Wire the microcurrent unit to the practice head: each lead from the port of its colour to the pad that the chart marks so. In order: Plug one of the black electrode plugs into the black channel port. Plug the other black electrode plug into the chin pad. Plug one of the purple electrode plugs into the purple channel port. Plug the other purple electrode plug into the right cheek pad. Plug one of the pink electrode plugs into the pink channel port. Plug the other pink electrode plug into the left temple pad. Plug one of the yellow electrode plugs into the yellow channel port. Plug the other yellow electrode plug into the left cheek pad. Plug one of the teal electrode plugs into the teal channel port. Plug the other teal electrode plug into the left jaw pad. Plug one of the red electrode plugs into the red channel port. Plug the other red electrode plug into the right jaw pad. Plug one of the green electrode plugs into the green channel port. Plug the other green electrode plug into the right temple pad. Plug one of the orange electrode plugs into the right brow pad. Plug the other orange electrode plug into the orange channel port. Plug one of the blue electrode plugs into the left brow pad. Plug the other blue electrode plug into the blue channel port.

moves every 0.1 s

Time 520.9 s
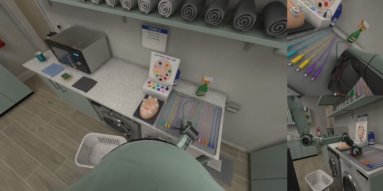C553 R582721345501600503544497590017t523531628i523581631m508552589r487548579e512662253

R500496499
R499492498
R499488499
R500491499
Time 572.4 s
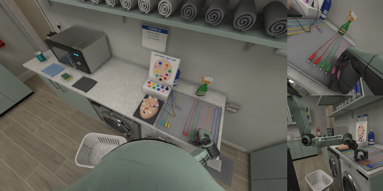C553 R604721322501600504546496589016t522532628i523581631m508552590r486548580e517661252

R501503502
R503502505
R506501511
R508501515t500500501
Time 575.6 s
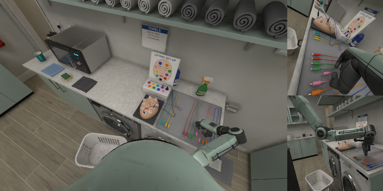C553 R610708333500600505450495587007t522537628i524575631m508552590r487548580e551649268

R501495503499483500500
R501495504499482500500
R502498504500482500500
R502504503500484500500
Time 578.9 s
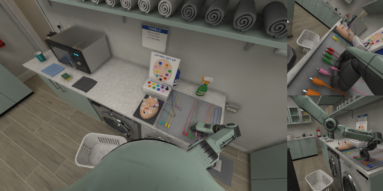C553 R608723334498600505418496557000t522545629i524574630m508552590r487548580e567635280

Rt500499500i499501501
Rt500501499i500498500m500500498r500500499
Rt500502498i500496499m500499496r500500496
R499500500t501503498
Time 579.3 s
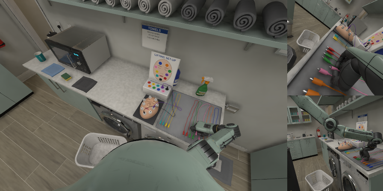C553 R607723334498600505418496557000t522545628i524573629m508552588r487548578e567635280

R500496499m500500496r500500496
R500492499m500500496r500500497
R500489500m500500496r500500497
R499489500m500500496r500501497
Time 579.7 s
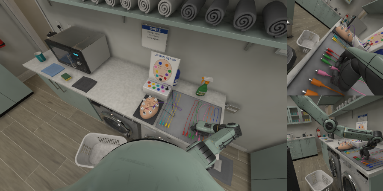C553 R607720334498600505418496557000t523546628i524572630m508552583r487549574e565637279

R499490500m500500496r500501497
R500494500m500500496r500501497
Rr500501497
Rm500501498r500501497
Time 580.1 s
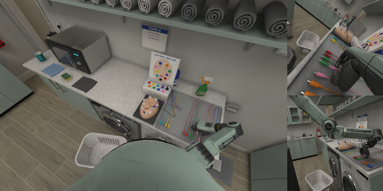C553 R607717334498600505418496557000t523546628i524572630m508552578r487550570e564638278

Rr500501498
R499498501t500504499i501496499m500502499r500501499
R495490508502500498500t501510495i502490496m500501501r500500501
R489481517505501496500t502517490i503484491
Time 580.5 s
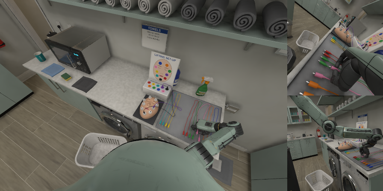C553 R606715335500600506418496557000t523547628i524572630m508553577r487551568e562639278

R483477525507501495500t503519489i504482490m500501500
R478476534509501494500i504482489m500500499r500501499
R475478540510501493500
R474480543510501493500i504481489m500500499
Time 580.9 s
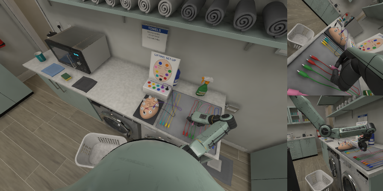C553 R598705350509598518419497558000t523548627i524572630m508554577r487552568e550647277

R474481543510501493500
R474482543511501493500
R474484544511501493500
R473485544510501493500
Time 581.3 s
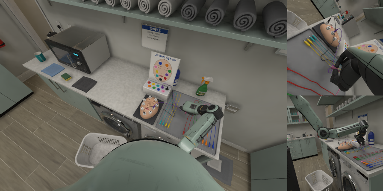C553 R587697370520593532419497559000t523548627i525571630m508554576r487552568e541650279

R473485544510501493500
R474487544511501493500
R474488545511501492500
R473488545511501492500
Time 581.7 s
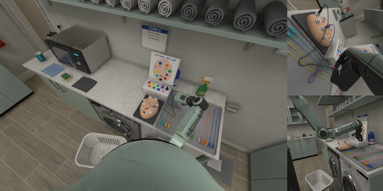C553 R576690390531584545420498560000t523548627i525571630m508554576r487552568e533652282

R473488545511501493500
R473489545511501493500
R473491545511502492500
R473493546511502492500
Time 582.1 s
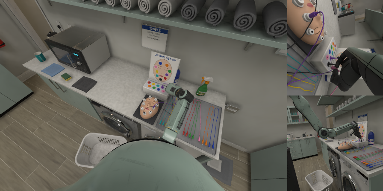C553 R564685411541572556421497562000t523548627i525571630m508554576r487552568e527651287

R474498545510501493500
R474505544510500493500
R480516534509500494500
R490531516505500496500
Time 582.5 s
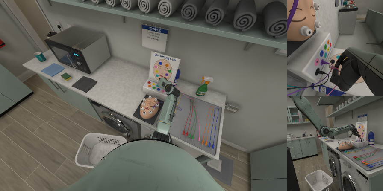C553 R554687429548560564422496562000t523548627i525571630m508554576r487552568e523648295

R498531504
R501517499
R501505499
hold
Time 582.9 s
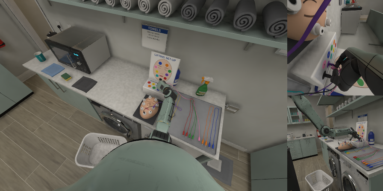C553 R553695430549558565422496562000t523548627i525571630m508554576r487552568e523648296

hold
hold
hold
hold
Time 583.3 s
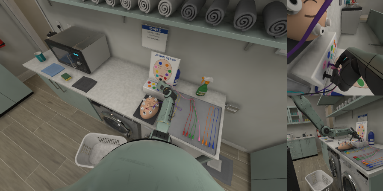C553 R553695430549558565422496562000t523548627i525571630m508554576r487552568e523648296

R500506498500501500500
R499512498
R499512498
R500508499
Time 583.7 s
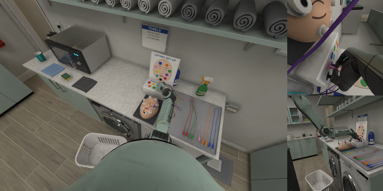C553 R553699430549558565422496563000t523548627i525571630m508554576r487552568e523648296

R500505498
R499505496500500500500
R499504495
R498503495
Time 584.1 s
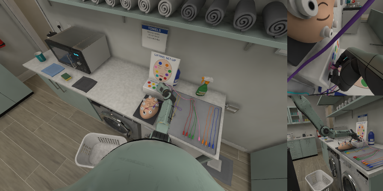C553 R553700429550557565422496563000t523548627i524571630m508554576r487552568e523648295

R496504494
R495504492
R494503491
R493503490
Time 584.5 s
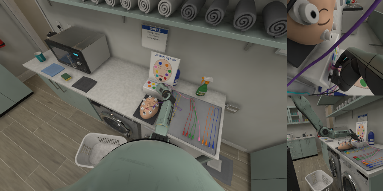C553 R552699427550557565422496563000t522548628i524571630m508554576r487552568e521650292

R493503490
R494502492
R498501497i504480487
R500502500
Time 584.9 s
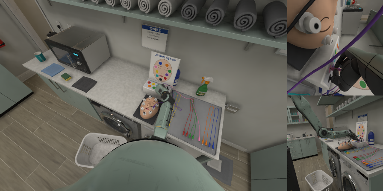C553 R550700425550557565422496563000t522548628i524572631m508554576r487552568e521651290

hold
R499502498
hold
hold
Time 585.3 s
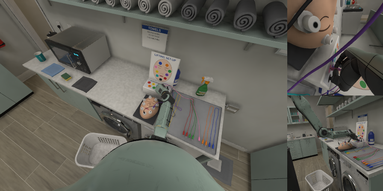C553 R550700425550557565422496563000t522548628i525572631m508554576r487552568e521651291

Rt504519488i504479485
R499503498
R499506498t504520488
R499509497
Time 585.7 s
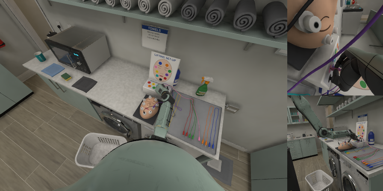C553 R550700426550557565422496563000t521548628i524572630m508554576r487552568e521651291

R499513497
R500515497
R499512497
hold
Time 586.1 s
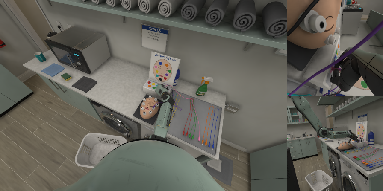C552 R551701426550557566422495563000t520548628i524572630m508554576r487552568e521651292

hold
R499505498
R500500498t506520487i505479487
R500498498
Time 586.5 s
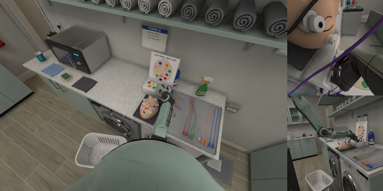C553 R550701425549558565422496563000t520548628i524572631m508554576r487552568e521651291

R500497499
hold
hold
hold
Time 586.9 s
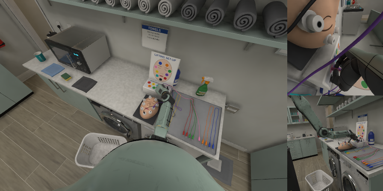C553 R550701425550558565422496563000t521548628i524572631m508554576r487552568e521651291

R499498498
hold
Rt503519488i504481488
Rt502509495i502491495
